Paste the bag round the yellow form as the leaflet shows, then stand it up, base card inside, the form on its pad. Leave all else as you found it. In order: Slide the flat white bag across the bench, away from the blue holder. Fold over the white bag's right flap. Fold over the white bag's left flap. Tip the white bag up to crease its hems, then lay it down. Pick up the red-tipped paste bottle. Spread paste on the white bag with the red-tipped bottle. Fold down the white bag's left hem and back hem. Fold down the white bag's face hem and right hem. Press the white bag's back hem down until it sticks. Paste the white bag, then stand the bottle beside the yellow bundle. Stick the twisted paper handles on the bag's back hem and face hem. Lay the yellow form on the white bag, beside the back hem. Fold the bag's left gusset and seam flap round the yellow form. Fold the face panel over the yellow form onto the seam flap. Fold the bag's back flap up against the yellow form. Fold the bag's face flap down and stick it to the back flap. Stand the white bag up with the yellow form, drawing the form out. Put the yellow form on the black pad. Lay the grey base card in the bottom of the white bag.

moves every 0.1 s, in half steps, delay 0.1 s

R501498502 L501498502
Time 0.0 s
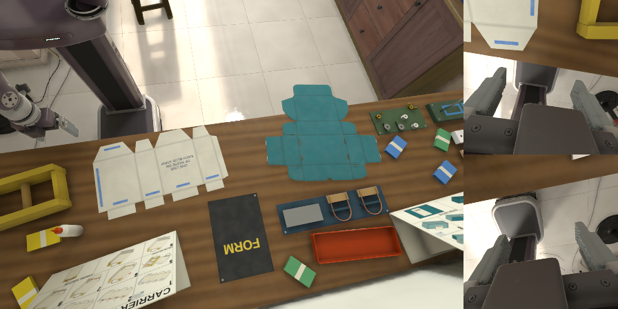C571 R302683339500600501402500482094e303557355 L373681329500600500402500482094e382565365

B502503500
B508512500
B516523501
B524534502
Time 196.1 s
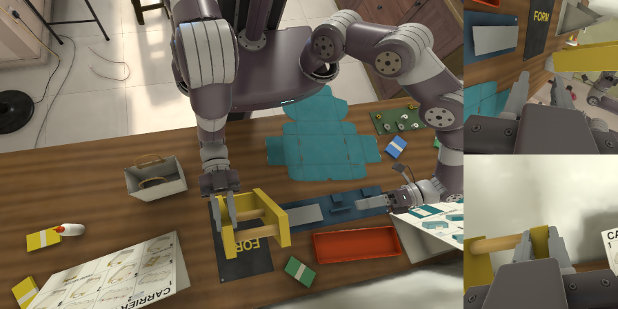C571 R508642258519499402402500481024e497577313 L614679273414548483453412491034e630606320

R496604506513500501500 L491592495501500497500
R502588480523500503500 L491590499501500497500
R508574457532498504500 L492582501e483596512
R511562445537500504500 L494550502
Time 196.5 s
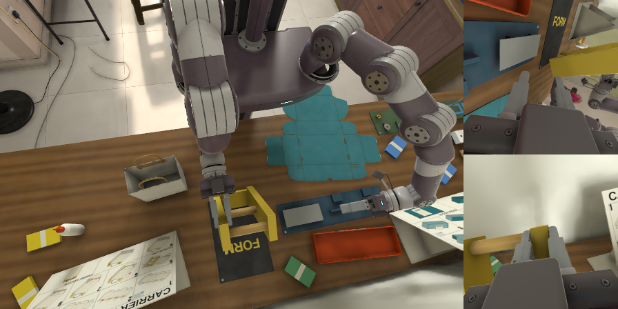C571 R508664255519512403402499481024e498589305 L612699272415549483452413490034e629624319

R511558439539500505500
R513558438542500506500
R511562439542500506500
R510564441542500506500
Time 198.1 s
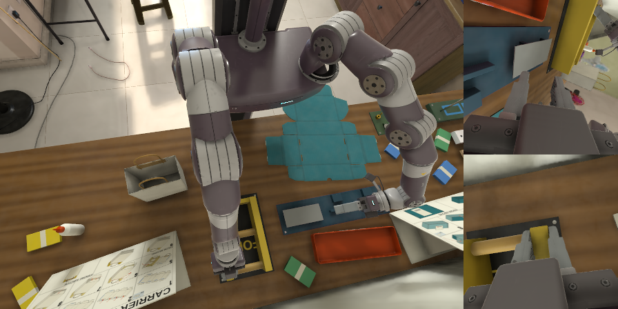C571 R514709221510586451402500480024e501600288 L612703272415550483451413490034e629626320

hold
hold
R502500504501500502520
hold
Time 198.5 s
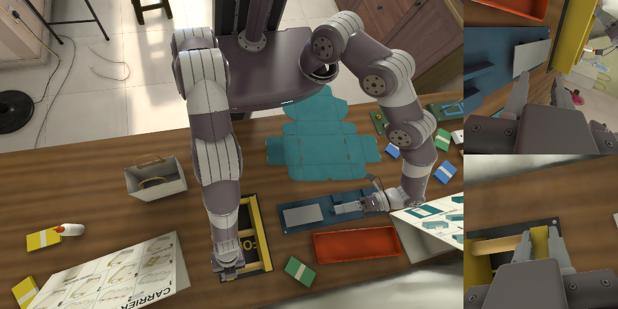C571 R514709221510586451402500480024e501601288 L612703272415550483451413490034e629626320

hold
hold
R497496503
R496476515507500501500
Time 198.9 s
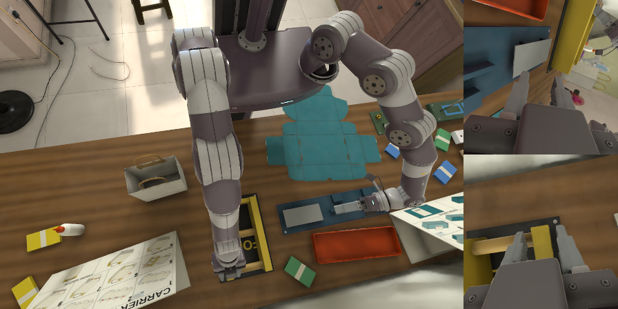C571 R515709222510587451402500480044e501600288 L612703272415550483451413490034e629626320

R495456528516500502500
R495446533519500505500
R499448538519498505500
R515454546519492505500
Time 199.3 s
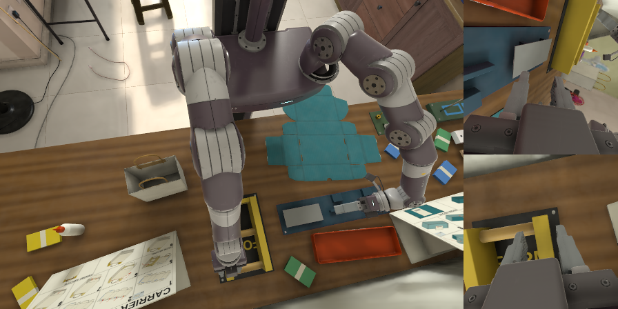C571 R514700227508592461402500480044e501589291 L612703272415550483451413490034e629626320

R537460556518486505500
R559464566518480505500
R571470574518476505500
R574474577518476505500
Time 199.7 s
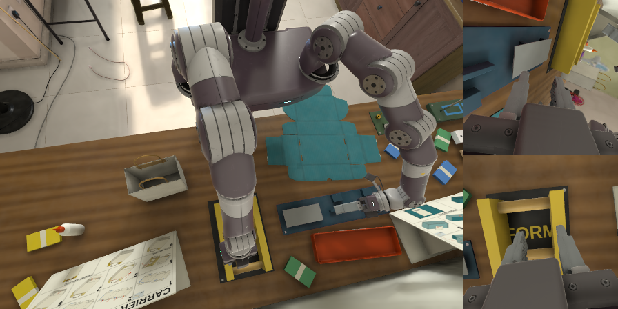C571 R524692239508596474405499469044e508580296 L612703272415550483451413490034e629626320

R576480576518480505500
R576498570518488505500
R574518560515498504500
R568538547514510503500
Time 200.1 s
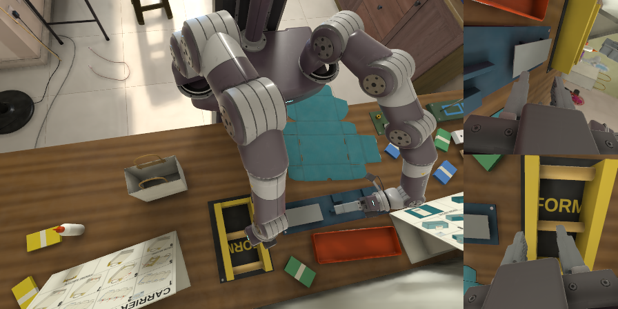C571 R540690254506599486409499458044e519579301 L612703272415550483451413490034e629626320

R560552537512518503500
R557560532512520502500
R557562530509520501500
R555564531509520501500
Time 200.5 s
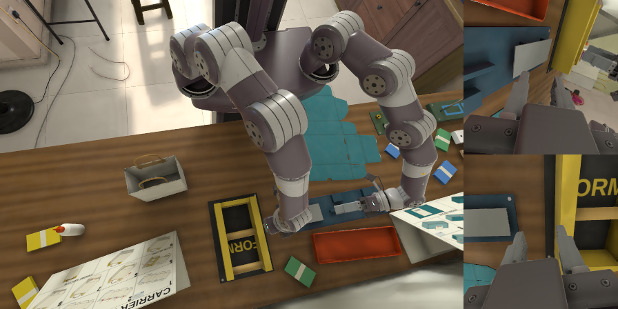C571 R554702262502600495405500470044e529591301 L612703272415550483451413490034e629626320

R551560528509518501500
R531536517504512500500
R509512507502504499500
R499498503
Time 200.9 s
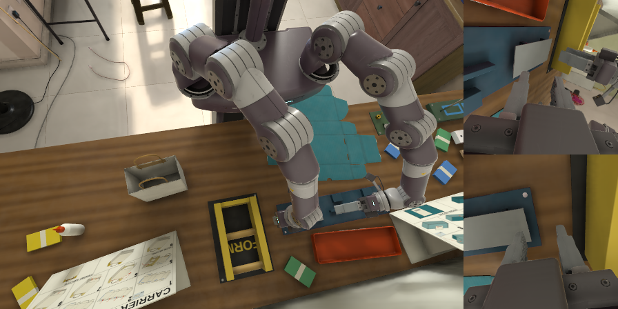C571 R563712266499600500402499481044e534601301 L612703272415550483451413490034e629626320

hold
R498500501
R495518498 L497500503
R489534496500502500500 L495502504500502500500
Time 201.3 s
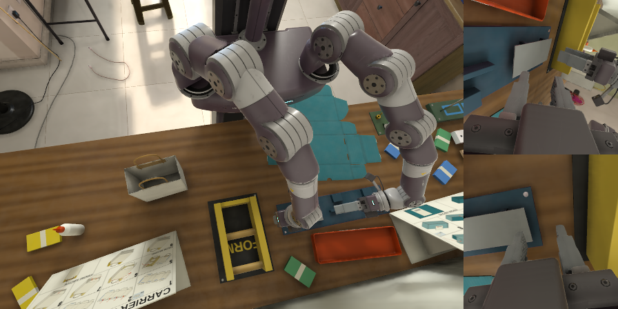C571 R563713266500600500402500480044e534602301 L612703272415550483451413490034e629626320

R490534498
R495524498
R496516502 L496496502
R497514503
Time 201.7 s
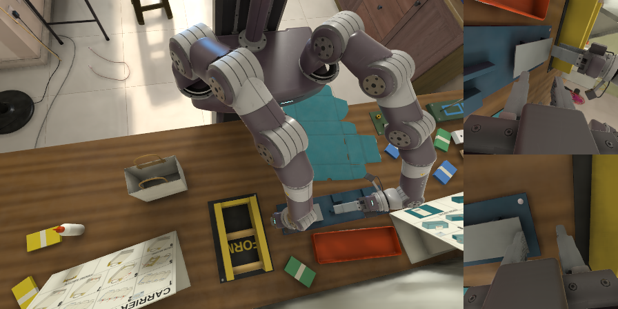C571 R561720265500600500402500481044e534608300 L612704272415550483451413490034e629627320

R497514503
R498512501
R498506501
hold
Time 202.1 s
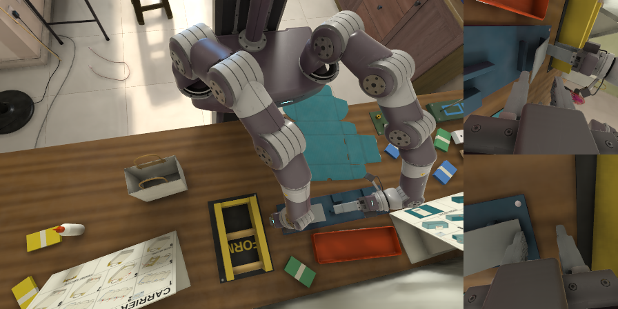C571 R561723265500600500402500481044e534611300 L612704272415550483451413490034e629627320

hold
hold
L480508500499500507500
L464518498497500512500
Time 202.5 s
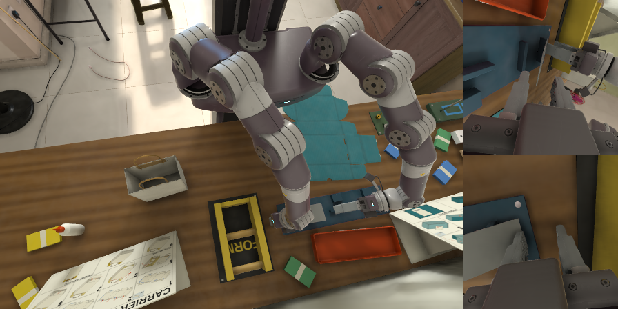C571 R561723265500600500402500481044e534610300 L611704272415549483452413491034e628628320

L462520497497500512500
L468514496
L470512496499498503500
L472510497
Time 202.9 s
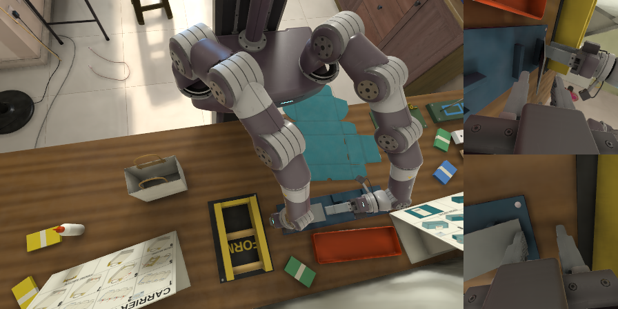C571 R561723265500600500402500481044e534610300 L604708271411543483458410492034e625634319

L483504501
hold
hold
hold
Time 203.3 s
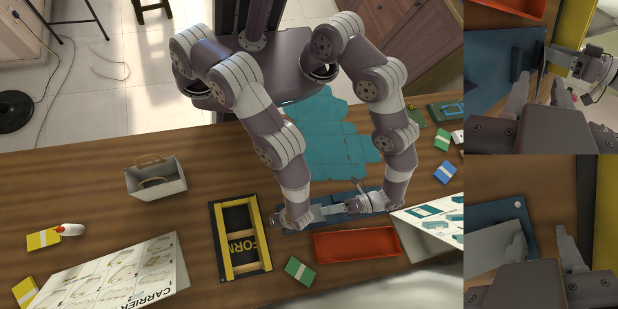C571 R561723265500600500402500481044e534610300 L601709271411542482459409492034e624634318

L498498501500500500496
hold
L496498502500500500496
hold
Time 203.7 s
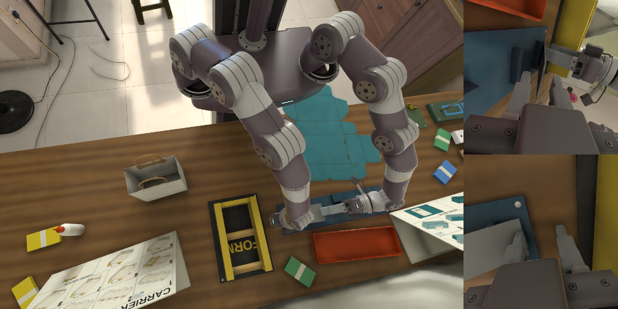C571 R561723265500600500402500481044e534610300 L601709271411542482459409492026e624635318

L499496503499500498496
L499496503
L498498501500500500496
L496498502
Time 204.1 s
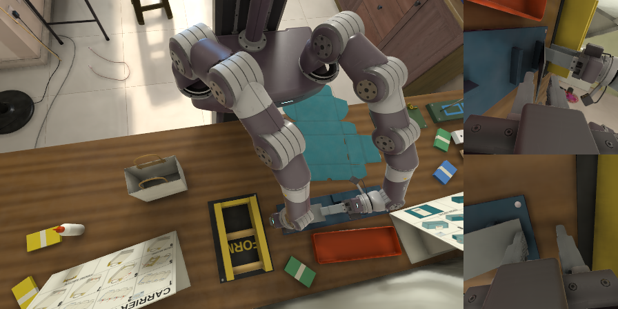C571 R561723265500600500402500481044e534610300 L601709271411542482458409492018e624634318

L496498502500500500496
hold
L499496503500500500496
L499496503
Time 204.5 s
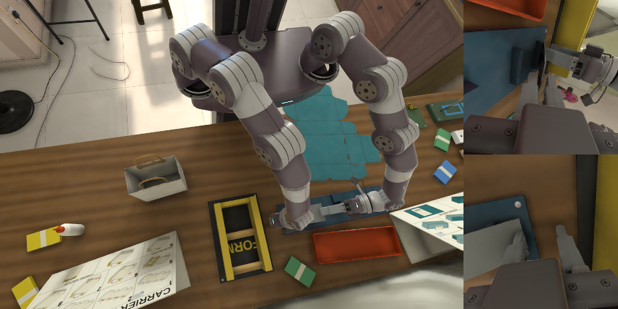C571 R561723265500600500402500481044e534610300 L601709271411542482459409492010e624634318

L498498501500500500497
L496498502
L496498502500500500497
hold
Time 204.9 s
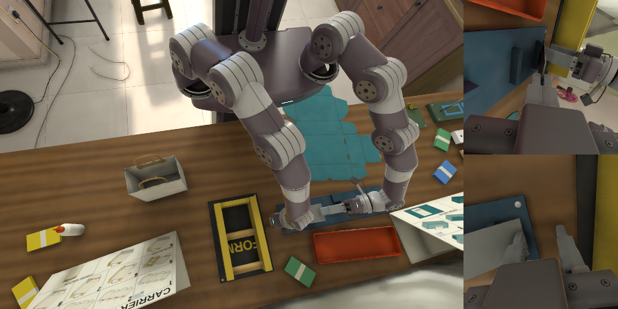C571 R561723265500600500402500481044e534610300 L601709271411542482459409492002e624635318

hold
hold
R487464501
R478434499 L499498503499500498506
R482448499 L497496503e504494494
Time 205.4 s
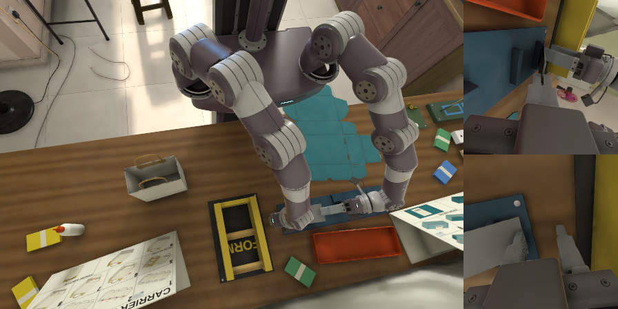C571 R560718265500600500402500481044e533603300 L601710271411542482459409492002e624634318

hold
hold
hold
hold
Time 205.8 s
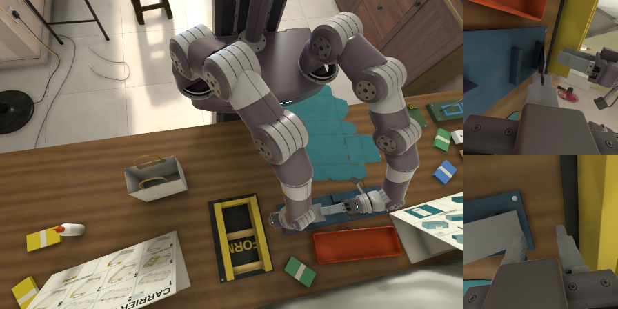C571 R558714265500600500402500481044e532601300 L601709271411543482458410492002e625633318

hold
hold
R497494503 L498494501
R485466504 L506468504
R466428508 L516432506
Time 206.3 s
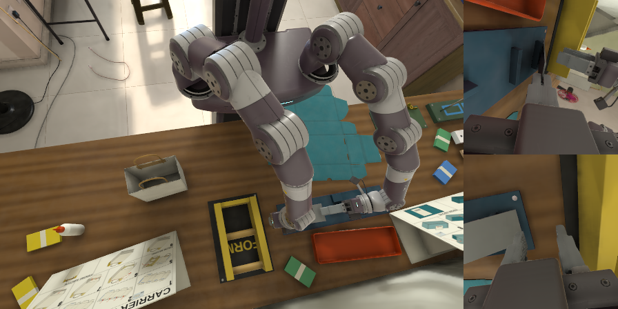C571 R557711265500600500402500481044e531598300 L602707271411543482458409492002e625631318

R454406513 L518410505
R444404522 L513406505502500499500e525394483
R435414526498500501500 L504422500504488483500
R428426531496498500500 L496436495508474462500
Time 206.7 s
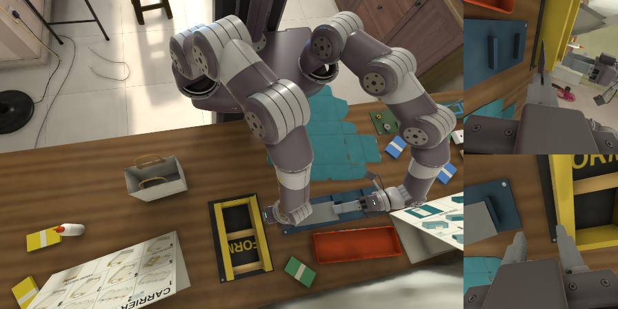C571 R546692269501600498402500481044e523577305 L605689271415547479454412489002e629606315

R417438540493496499500 L488446492508466449500
R409446548491496499500 L483450492502462445500
R406450549491496499500 L485450491496460445500
R409452548493496499500 L489452490490458447500
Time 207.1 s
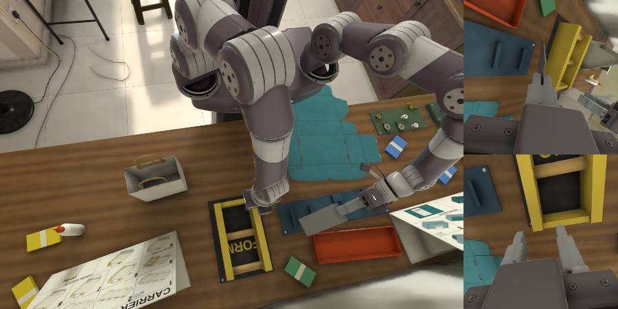C571 R528680279503600492402501478044e511561314 L603678268448575459429435471002e616573319

R419456544494496501500 L492456492488462453500
R430462539494496501500 L496460495489466459500
R433464537494496501500 L497462493490468463500
R424460541494496501500 L496464495494472470500
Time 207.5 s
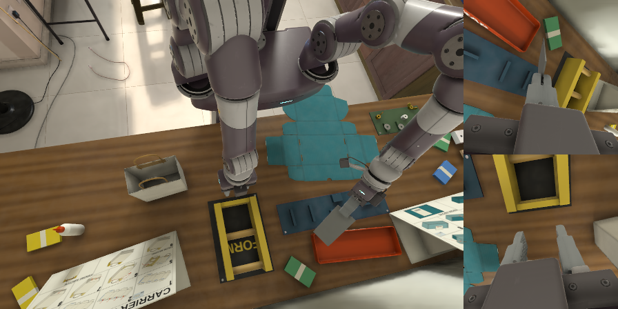C571 R512671288504599487403501475044e499551324 L602669266487581443422456455002e599559326

R420458543493498499500 L495464498496478476500
R447472529494498501500 L495464498498480479500
R479490511 L493462499501482482500
R496498502501500502500 L478454505523486497500
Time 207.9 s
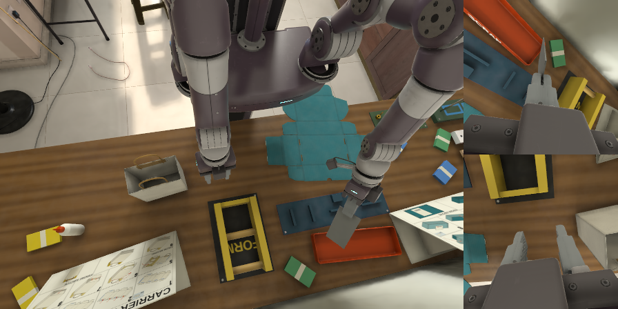C571 R502665294505598482404500474044e493546333 L599661266509581442423468444002e588554332

L462442512547488513500
L453434531552486519500
L446432552547478517500
L445436559539476516500
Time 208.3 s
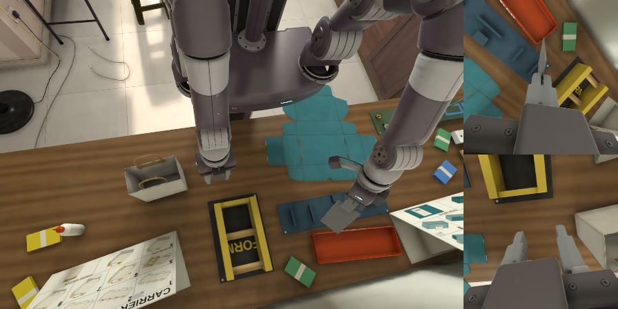C571 R502665293505598483404500474044e493546333 L589648273504596472434482427002e582545339

L449440559537476510500
L457448551534480507500
R500500500 L465458539528484503500
L482476523518490501500
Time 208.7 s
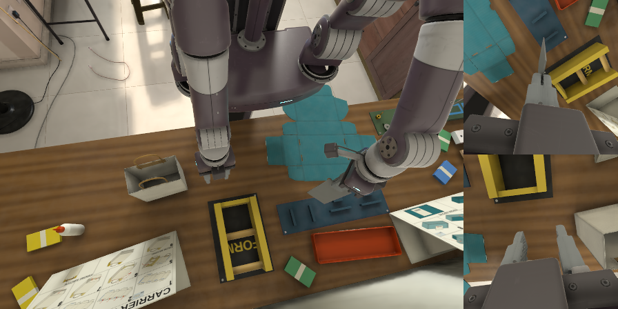C571 R502665293505598483404500474044e493546333 L579637284500600496446497416002e579541344

L495490509509494501500
hold
Le501486493
hold
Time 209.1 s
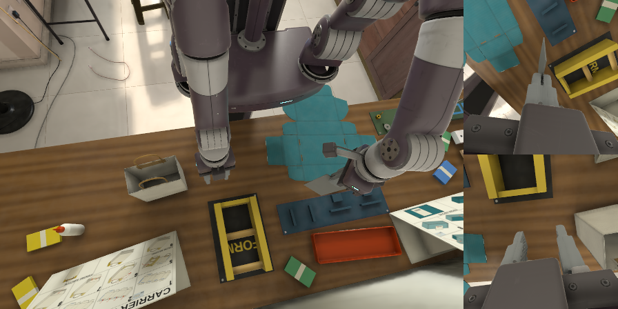C571 R502665293505598483404500474044e493546333 L578636285500600501448500415002e579542343

hold
L503500501
hold
L503500501
hold
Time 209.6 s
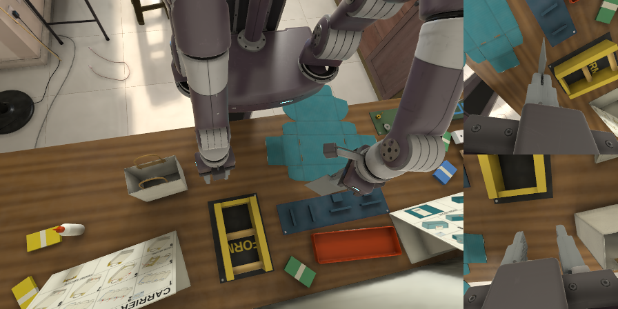C571 R502665293505598483404500474044e493546333 L579636284500600500448500415002e579542343

Le502486495
Le500486496
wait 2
B498499497
B492497486
B482495468
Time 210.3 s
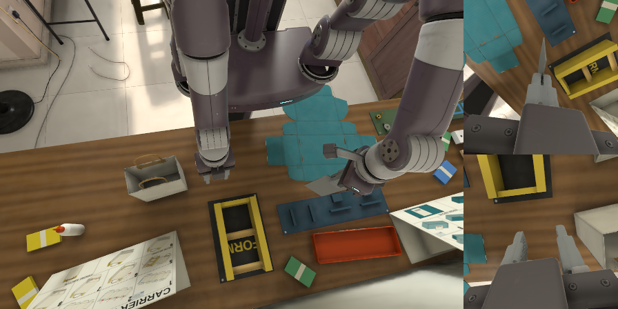C571 R500666295504599483403500475044e491546335 L577636284500600501446500416002e577542344

B473493452
B466491442
B464490439
B466491441
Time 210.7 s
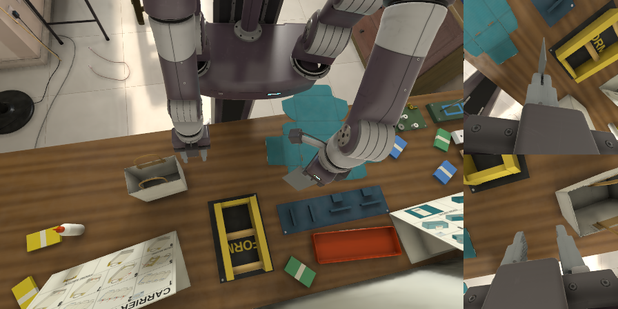C571 R479665315502598482400500492044e478546355 L553636292500600500433500425002e564541350

B472493450
B480495465
B491497483
B499497490
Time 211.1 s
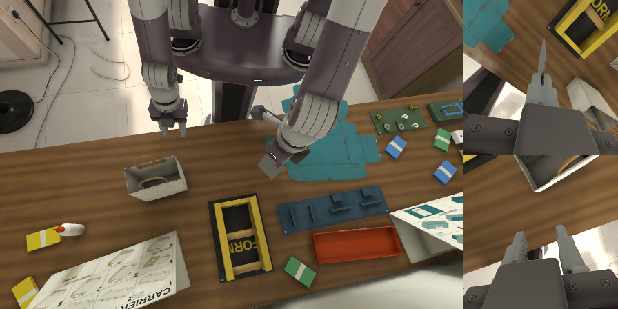C571 R468665330500598482400500503044e471546369 L539635299500600500425500433002e556542354

B503494481
B504489465
B504485451
B505482441
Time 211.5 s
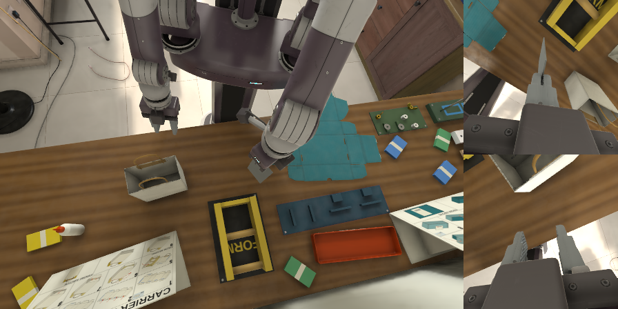C571 R457665333498598483401500512044e463546373 L525636295500600501419500441002e547542350

B505479433
B506478431
B505479434
B505482440
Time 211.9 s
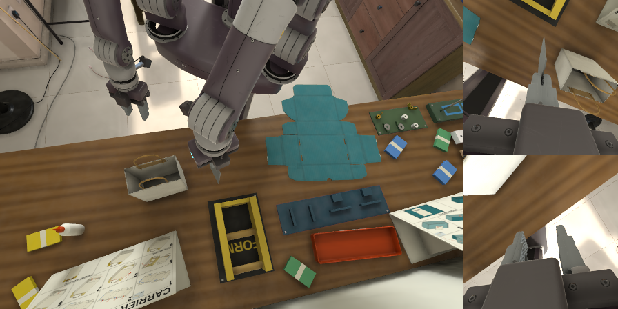C571 R433665347494598483405500532044e448546385 L492636296501600500409501459002e525542345

B504485449
B503489462
B502493478
hold
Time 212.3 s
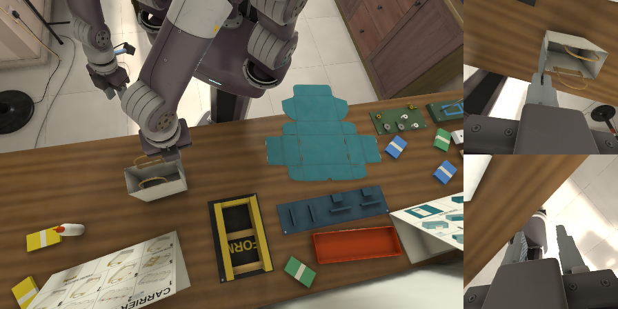C571 R421665357493598484410500543044e441546393 L474636300501600500405501470002e513542344

hold
hold
hold
hold
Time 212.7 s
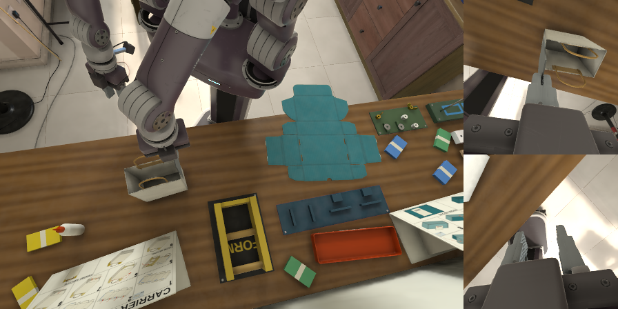C571 R422665357492598484410500543044e441546393 L474636300500600500405500470002e512542344

hold
L489500505
L478502505
L472504506501498502500
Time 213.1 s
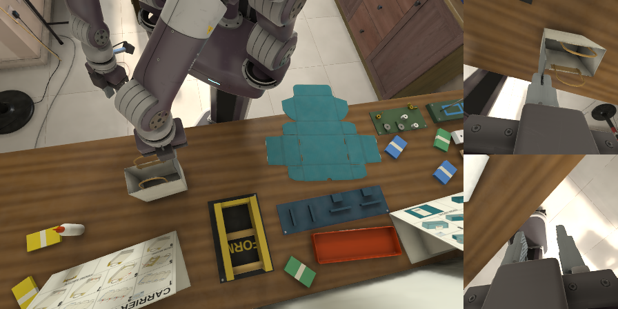C571 R422665357492598484410500543044e441546393 L471636300501600500405501470002e511542343

L474506505
L485522504
L494540502
L501556502499500498500
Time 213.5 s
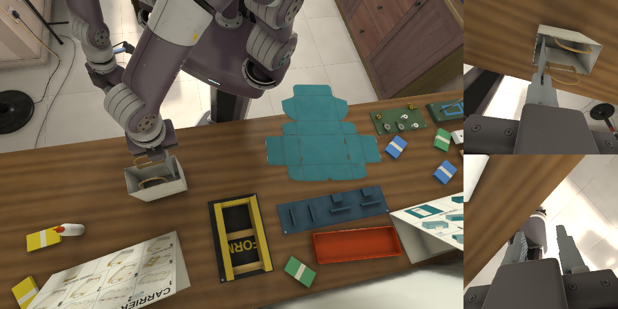C571 R422665357492598484410500543044e441546393 L467642301500600501405500469002e507545341

L501570502
L501578502499500498500
L501580502501500497500
L501580502
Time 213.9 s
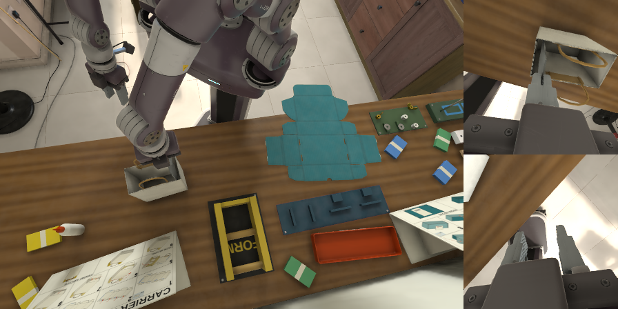C571 R422665357492598484410500543044e441546393 L467659301503600502405503469002e500553335

L501578502499500498500
L501574502499500498500
L501566502499500498500
L501562502501500497500
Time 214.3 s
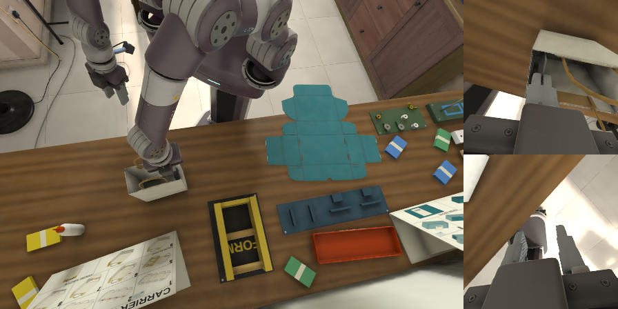C571 R422665357492598484410500543044e441546393 L467675300505600502405505469002e494562329

L501560502501500497500
L503550501499500498500
L503536501499500498500
L501528502
